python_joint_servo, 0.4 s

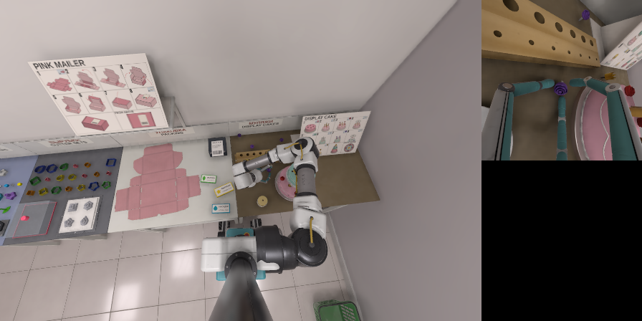R joints 84 17 -126 105 -133 101 34, 475 -199 19, 46 -61 -64, -50 -78 38, 34, tips 0 -23 199, 21 12 199, -20 12 199. Torso joints 409. Base. Camera 48 -6 1112, 42 -1 -91, -3 -100 0
arm.servo_j([1.465, 0.297, -2.191, 1.827, -2.317, 1.764, 0.593])
arm.gripper.move(0.034)
arm.move_thumb(0.000, -0.023, 0.199)
arm.move_index(0.021, 0.012, 0.199)
arm.move_middle(-0.020, 0.012, 0.199)
torso.move(0.409)
base.move(0.000, 0.000, 0.000)

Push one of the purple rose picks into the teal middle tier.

arm.servo_j([1.464, 0.300, -2.193, 1.824, -2.319, 1.759, 0.590])
arm.gripper.move(0.027)
arm.move_thumb(0.000, -0.019, 0.199)
arm.move_index(0.017, 0.010, 0.199)
arm.move_middle(-0.018, 0.010, 0.199)
